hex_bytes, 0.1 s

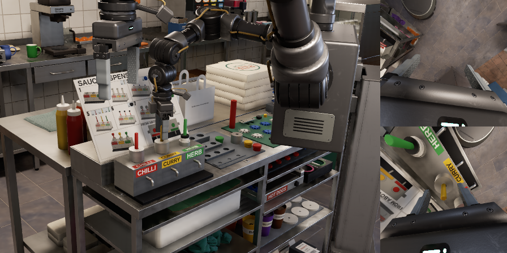R -80 567 1481, 0 100 -1, 34 0 -94, 66. L -124 223 825, 0 100 0, -30 0 -95, 110. Base. Camera 746, 1 34 94, 100 -3 0

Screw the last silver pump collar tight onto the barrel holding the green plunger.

8E47B87988017FB68E662800800800800800800000800800800
